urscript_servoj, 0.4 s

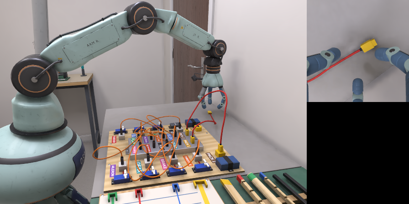R joints -13 51 56 -1 63 0, 627 158 55, 1 2 -100, 97 23 2, 58, tips 0 -37 147, 32 18 147, -32 18 146. Torso joints 270. Base. Camera 227 -670 367, 15 94 -31, 99 -17 -4
servoj([-0.2340, 0.8969, 0.9861, -0.0144, 1.1048, 0.0044])
rq_move(152)
set_thumb([0.000, -0.037, 0.147])
set_index([0.032, 0.018, 0.147])
set_middle([-0.032, 0.018, 0.146])
set_torso([0.270])
set_base([0.000, 0.000, 0.0000])

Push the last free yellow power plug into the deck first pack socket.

servoj([-0.2335, 0.8960, 0.9874, -0.0141, 1.1036, 0.0058])
rq_move(189)
set_thumb([0.000, -0.015, 0.147])
set_index([0.034, 0.019, 0.147])
set_middle([-0.018, 0.010, 0.148])
set_base([0.000, 0.000, -0.0001])
